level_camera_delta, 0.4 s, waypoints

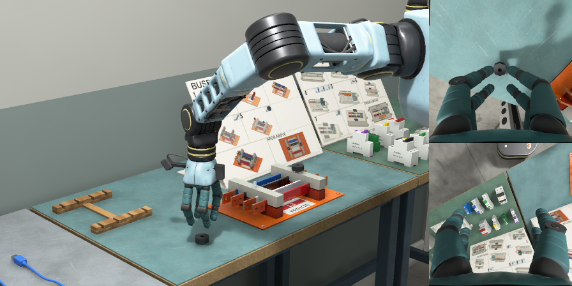R 548 372 1924, 0 100 0, -94 0 -34, 112, tips 19 -66 131, 19 66 131, -19 66 131, -19 -66 131. L -28 598 1391, 0 100 0, 35 0 94, 21, tips 19 19 131, 19 -19 131, -19 -19 131, -19 19 131. Base. Camera 1511, 0 30 95, 100 0 0

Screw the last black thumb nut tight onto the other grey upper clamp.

R500500500 L499545499500496500501t500500500i500499500m500500501r500500500 B500500500
